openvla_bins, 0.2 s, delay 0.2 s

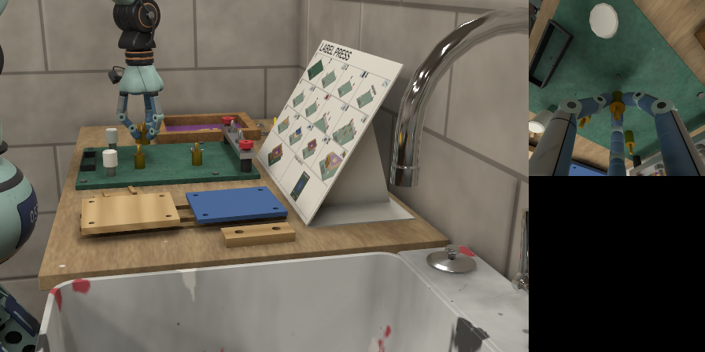R -264 -96 1355, 0 96 29, 92 -12 37, 17, tips 0 -15 146, 14 8 146, -14 9 146. Base. Camera 391, 1 -95 -30

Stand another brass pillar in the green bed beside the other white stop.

127 129 129 128 128 128 3 128 128 128 128 128 128 128 128 128 128 128 128
